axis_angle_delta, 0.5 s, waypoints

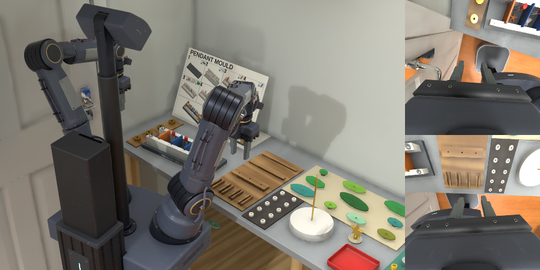R 330 -213 194, 1 1 -100, -9 -100 -1, 40. L 339 318 209, -1 0 -100, 0 -100 0, 40. Camera -1077 -991 1236, 71 47 -52, 55 -84 0

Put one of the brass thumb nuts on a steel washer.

right position: -2.0 -4.6 2.0; rotation: -0.46 0.55 0.70 0.5; gripper: 3.9
left position: 12.8 -1.2 -7.0; rotation: -0.06 -0.87 0.48 0.8
